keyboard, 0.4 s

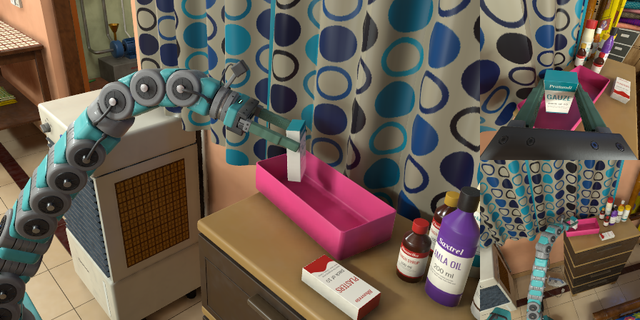R 109 390 794, 89 33 -30, -32 0 -95, 51. Camera 1489, 0 48 88, 100 0 0

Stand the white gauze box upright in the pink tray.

> d11 f38 s1 i1 j3 x1
